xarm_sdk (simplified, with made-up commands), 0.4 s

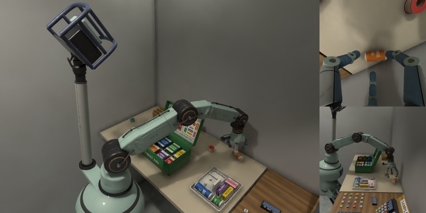R 643 -255 80, 14 -5 -99, 88 47 10, 68, tips 0 -42 146, 36 21 146, -36 21 146. Base. Camera -334 -660 962, 57 64 -51, 74 -67 -1
arm.set_servo_cartesian([642.6, -255.0, 80.2, 174.3, 6.4, 117.5])
arm.set_gripper_position(406)
arm.move_thumb(0.0, -42.1, 146.3)
arm.move_index(36.2, 21.2, 146.3)
arm.move_middle(-36.0, 21.0, 146.3)
base.move(0.0, 0.0, 0.0)

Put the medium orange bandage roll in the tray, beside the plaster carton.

arm.set_servo_cartesian([654.9, -250.2, 68.3, 175.1, 8.0, 123.1])
arm.set_gripper_position(411)
arm.move_index(36.3, 21.4, 146.2)
arm.move_middle(-36.3, 21.2, 146.3)
base.move(-0.1, 0.0, 0.0)
